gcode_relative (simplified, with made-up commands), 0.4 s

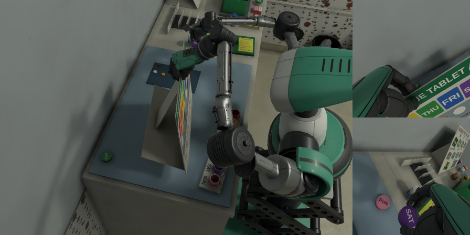R 533 -499 120, -1 0 -100, 52 -85 -1, 38, tips 15 21 124, 23 74 125, 6 74 125, -10 43 56, -22 42 51. L 498 -16 372, 7 3 -100, -99 -15 -7, 0, tips 14 -38 124, 24 -52 125, 6 -52 125, -10 -43 56, -22 -42 51. Base. Camera 335 755 1172, 13 -59 -79, -97 -25 2

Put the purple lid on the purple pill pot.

T1 G91 G1 X0.0 Y0.0 Z0.0 A0.0 B0.0 C0.0 S22.9
T2 G91 G1 X0.3 Y-15.5 Z-21.9 A0.0 B-0.1 C0.4 S0.0
